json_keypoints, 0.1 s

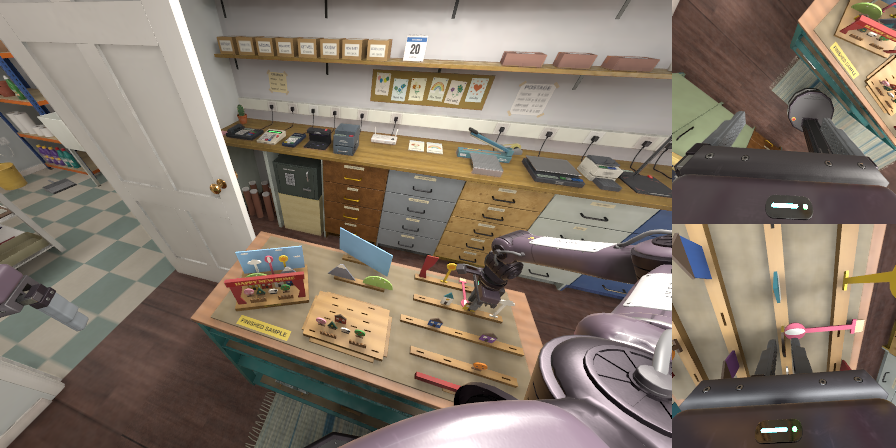R 310 -601 69, 0 0 -100, 77 -64 0, 20. L 419 344 431, 0 0 -100, -1 -100 0, 110. Base. Head -22 42. Camera 120 -21 776, 69 -28 -67, -38 -93 0
{"right": {"points": [309.5, -600.4, 189.0, 294.1, -587.8, 68.9, 325.3, -613.7, 69.0]}, "left": {"points": [418.3, 343.9, 550.8, 418.3, 278.5, 431.0, 419.1, 408.5, 430.6]}, "base": [0.0, 0.0, 0.000], "head": [-0.388, 0.735]}

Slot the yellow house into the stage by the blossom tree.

{"right": {"points": [308.9, -600.6, 188.4, 301.2, -594.5, 68.4, 317.0, -607.6, 68.4]}, "left": {"points": [417.9, 343.9, 550.8, 418.0, 278.6, 431.0, 418.8, 408.6, 430.7]}, "base": [-0.2, -0.1, 0.000]}
